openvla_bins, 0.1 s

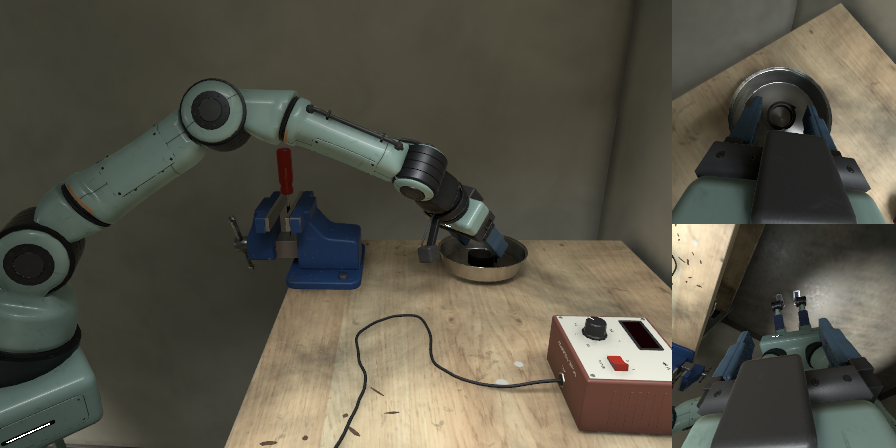R -349 14 305, 4 93 37, -78 26 -57, 94. L 252 31 862, 59 47 66, 61 27 -74, 60. Camera 415, -4 -93 -37

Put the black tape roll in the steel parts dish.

128 128 128 128 128 128 255 123 117 120 128 128 128 163
